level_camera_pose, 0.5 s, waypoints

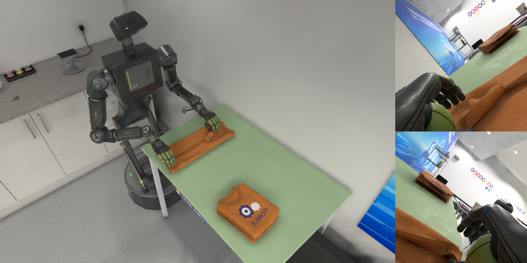R -197 1145 990, 36 80 -49, 47 -61 -64, 47, tips 15 16 124, 21 78 125, 4 78 125, -13 78 122, -28 80 109. L 37 1148 1244, 34 82 -45, -50 57 66, 47, tips 15 -16 125, 21 -78 125, 4 -78 125, -13 -78 122, -27 -80 109. Base. Camera 1986, -3 68 73, 100 4 0
R451786497536580451547439436047t500500500i500500500m500500500r500500500l500500500 L509787561534582455450557566047t500500500i500500500m500500500r500500500l500500500 B500500500

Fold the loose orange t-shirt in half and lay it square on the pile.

R447778502i501500500 L506778566534582455450557566047i500499500
